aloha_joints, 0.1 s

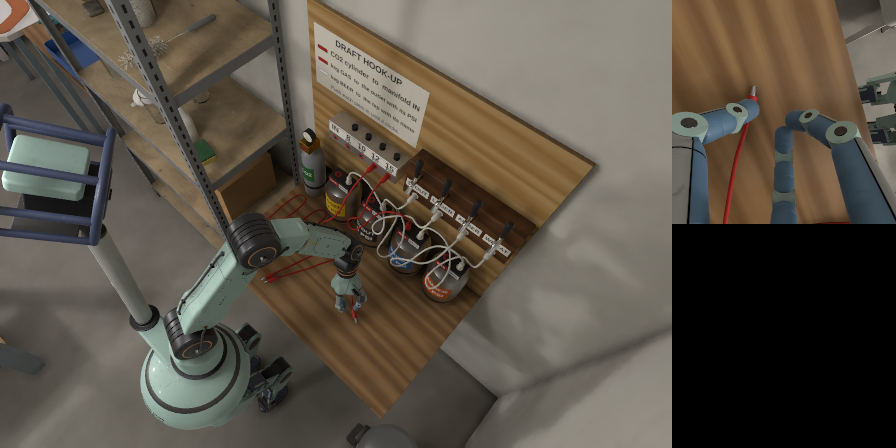R joints 19 26 106 -22 54 -134, 353 -226 101, -32 -27 -91, -64 77 0, 20, tips 0 -34 147, 9 5 147, -8 5 146. Torso joints 227. Base. Camera 4 -505 1444, 36 33 -87, 68 -74 0
[0.335, 0.453, 1.847, -0.390, 0.944, -2.331, 0.14, 0.000, -0.034, 0.147, 0.009, 0.005, 0.147, -0.008, 0.005, 0.146, 0.227, 0.000, 0.000, 0.000]

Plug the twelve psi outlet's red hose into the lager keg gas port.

[0.333, 0.532, 1.820, -0.466, 0.860, -2.497, 0.14, 0.000, -0.034, 0.147, 0.009, 0.005, 0.147, -0.009, 0.004, 0.147, 0.227, 0.000, 0.000, 0.000]
